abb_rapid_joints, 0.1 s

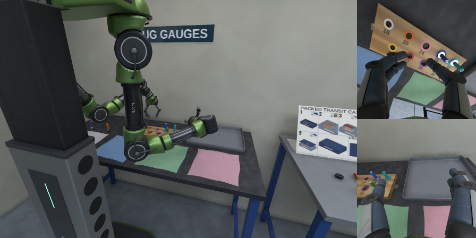R joints 57 -9 116 78 -107 27, 457 -400 180, 93 7 -37, 8 -100 0, 126, tips 0 -75 146, 12 74 147, -12 74 147. L joints -22 24 91 26 -84 141, 586 -39 133, 0 0 -100, 41 -91 0, 40, tips 0 29 145, 12 -28 146, -12 -28 146. Torso joints 696. Base. Camera -465 -545 577, 89 26 -38, 28 -96 1
T_ROB_R: MoveAbsJ [56.9,-9.2,115.7,77.6,-107.1,26.8], vmax, fine, tool0;
T_ROB_R: g_MoveTo 126.1;
T_ROB_R: Set_thumb [0.0,-74.9,145.6];
T_ROB_R: Set_index [11.5,73.7,146.7];
T_ROB_R: Set_middle [-11.5,73.7,146.7];
T_ROB_L: MoveAbsJ [-22.4,23.8,90.8,26.2,-83.8,140.7], vmax, fine, tool0;
T_ROB_L: g_MoveTo 39.8;
T_ROB_L: Set_thumb [0.0,28.9,145.3];
T_ROB_L: Set_index [11.5,-27.7,146.3];
T_ROB_L: Set_middle [-11.5,-28.1,146.2];
Set_torso [695.5];
Set_base [0.0,0.0,0.0];

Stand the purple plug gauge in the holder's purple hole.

T_ROB_R: Set_index [11.5,73.6,146.8];
T_ROB_R: Set_middle [-11.5,73.6,146.8];
T_ROB_L: MoveAbsJ [-16.6,18.6,98.5,26.5,-86.3,141.5], vmax, fine, tool0;
T_ROB_L: Set_thumb [0.0,29.0,145.2];
T_ROB_L: Set_index [11.5,-27.8,146.2];
T_ROB_L: Set_middle [-11.5,-28.2,146.1];
Set_base [-0.1,0.1,0.0];
